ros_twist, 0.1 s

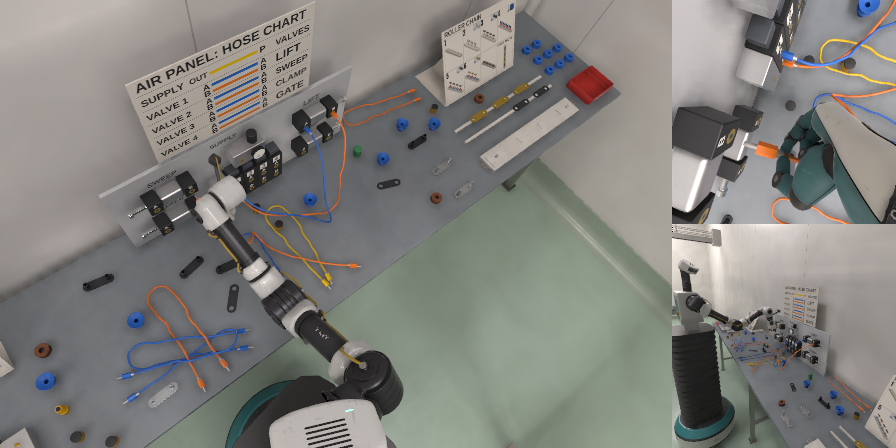R 665 -259 1081, 51 57 -65, -12 -70 -71, 0, tips 17 36 106, 19 53 108, 6 45 63, -10 43 56, -22 42 51. Base. Camera 76 16 2301, 21 -38 -90, -73 -67 11

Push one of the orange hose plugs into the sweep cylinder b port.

twist: {linear: {x: 0.031, y: -0.006, z: -0.012}, angular: {x: 0.00, y: 0.00, z: 0.00}}
gripper: {position: 0.000}
thumb: {thumb_x: 0.000, thumb_y: 0.000, thumb_z: 0.000}
index: {index_x: 0.000, index_y: 0.000, index_z: 0.000}
middle: {middle_x: 0.000, middle_y: 0.000, middle_z: 0.000}
ring: {ring_x: 0.000, ring_y: 0.000, ring_z: 0.000}
little: {little_x: 0.000, little_y: 0.000, little_z: 0.000}
cmd_vel: {linear: {x: 0.000, y: 0.000}, angular: {z: 0.00}}
